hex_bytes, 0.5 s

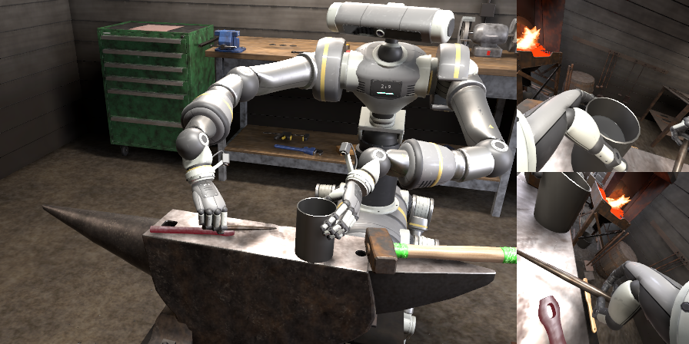R -88 556 918, -2 100 -2, 47 -1 -88, 1, tips 14 28 90, 16 47 92, 6 37 54, -8 34 49, -18 33 44. L 136 510 908, -85 50 -15, -16 1 99, 81, tips 12 13 102, 17 -91 103, 3 -90 105, -10 -91 101, -24 -88 85. Camera 1421, 0 41 91, 100 -1 0

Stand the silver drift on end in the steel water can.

76595E27C7B462E724FFF80080080080080080080080D80180180C7F67FD80C7F38008008018008008000008007EB7FC80184A80980083780280186D80180184C829
